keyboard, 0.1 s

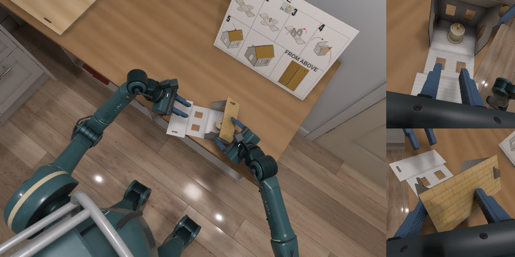R 111 901 265, -44 56 70, 64 -35 68, 80. L -27 902 341, 69 70 -17, -24 1 -97, 30. Base. Camera 1765, 0 96 29, 100 0 0

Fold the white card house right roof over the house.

R> x1 L> a20 f7 s8
